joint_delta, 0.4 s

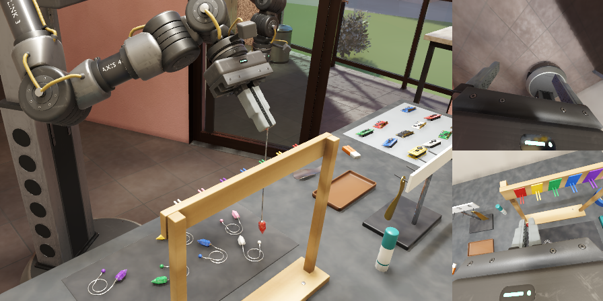R joints 31 26 -18 104 -2 -93 47, 652 -384 301, 61 -38 -70, -52 -85 1, 6. L joints 61 44 -85 79 -70 -17 121, 508 377 80, 0 0 -100, 0 -100 0, 110. Torso joints 902. Base. Camera 746 -1027 609, -21 84 -49, 96 26 4

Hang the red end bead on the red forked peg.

R523490507448497532488494 B500500500
